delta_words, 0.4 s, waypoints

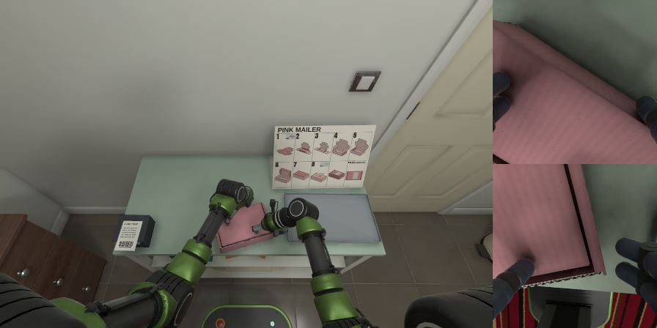R 83 912 315, -11 99 10, 99 10 11, 69, tips 0 -44 145, 12 42 147, -12 43 147. L -35 918 395, -16 98 -8, 73 17 66, 108, tips 0 63 146, 12 -62 146, -12 -64 146. Base. Head 0 54. Camera 985, 0 82 57, 100 0 0

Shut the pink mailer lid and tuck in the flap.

R left 7 down 4 away 4 cw 7 tipright 1 open 1t500499501i500501500m500501500 L right 2 down 2 away 18 cw 7 close 14t500500500i500501501m500505501 B500500500
